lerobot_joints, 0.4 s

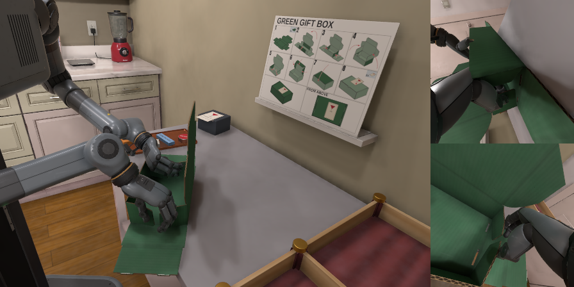R joints -9 13 -44 110 -26 -71 56, 432 -76 47, 0 0 -100, 99 -15 0, 35, tips 16 20 123, 26 73 125, 6 70 125, -14 66 121. L joints -22 39 -33 115 29 -8 -83, 449 167 37, 87 6 -49, -7 100 1, 0, tips 18 -39 122, 24 -52 125, 6 -52 124, -13 -51 121. Torso joints 759. Base. Camera 559 -601 529, 2 89 -45, 100 0 4
{"right_j1.pos": -9.3, "right_j2.pos": 13.4, "right_j3.pos": -44.1, "right_j4.pos": 109.8, "right_j5.pos": -26.2, "right_j6.pos": -71.4, "right_j7.pos": 55.7, "right_grip.pos": 36, "right_thumb_x.pos": 16.4, "right_thumb_y.pos": 20.3, "right_thumb_z.pos": 123.3, "right_index_x.pos": 25.9, "right_index_y.pos": 73.5, "right_index_z.pos": 125.1, "right_middle_x.pos": 5.6, "right_middle_y.pos": 69.6, "right_middle_z.pos": 124.5, "right_ring_x.pos": -14.3, "right_ring_y.pos": 66.3, "right_ring_z.pos": 121.1, "left_j1.pos": -21.8, "left_j2.pos": 38.6, "left_j3.pos": -32.9, "left_j4.pos": 114.5, "left_j5.pos": 29.5, "left_j6.pos": -7.7, "left_j7.pos": -82.9, "left_grip.pos": 0, "left_thumb_x.pos": 17.9, "left_thumb_y.pos": -38.7, "left_thumb_z.pos": 122.5, "left_index_x.pos": 24.0, "left_index_y.pos": -52.4, "left_index_z.pos": 124.8, "left_middle_x.pos": 5.6, "left_middle_y.pos": -51.8, "left_middle_z.pos": 124.0, "left_ring_x.pos": -12.9, "left_ring_y.pos": -50.6, "left_ring_z.pos": 121.1, "t1.pos": 759.4, "forward.pos": 0.0, "left.pos": 0.0, "turn_left.pos": 0.0}

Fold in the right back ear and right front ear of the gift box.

{"right_j1.pos": -5.0, "right_j2.pos": 12.8, "right_j3.pos": -49.5, "right_j4.pos": 106.7, "right_j5.pos": -26.6, "right_j6.pos": -73.4, "right_j7.pos": 59.8, "right_grip.pos": 82, "right_thumb_x.pos": 16.8, "right_thumb_y.pos": -2.8, "right_thumb_z.pos": 123.3, "right_index_x.pos": 27.8, "right_index_y.pos": 95.9, "right_index_z.pos": 124.4, "right_middle_x.pos": 5.6, "right_middle_y.pos": 92.7, "right_middle_z.pos": 124.2, "right_ring_x.pos": -16.7, "right_ring_y.pos": 92.5, "right_ring_z.pos": 120.8, "left_j1.pos": -21.8, "left_j2.pos": 37.7, "left_j3.pos": -33.5, "left_j4.pos": 112.5, "left_j5.pos": 29.3, "left_j6.pos": -5.0, "left_j7.pos": -84.1, "left_grip.pos": 0, "left_thumb_x.pos": 21.4, "left_thumb_y.pos": -62.8, "left_thumb_z.pos": 111.5, "left_index_x.pos": 22.9, "left_index_y.pos": -37.4, "left_index_z.pos": 117.6, "left_middle_x.pos": 5.6, "left_middle_y.pos": -45.2, "left_middle_z.pos": 120.8, "left_ring_x.pos": -12.9, "left_ring_y.pos": -44.9, "left_ring_z.pos": 118.4, "t1.pos": 759.8, "forward.pos": 0.0, "left.pos": 0.0, "turn_left.pos": 0.0}
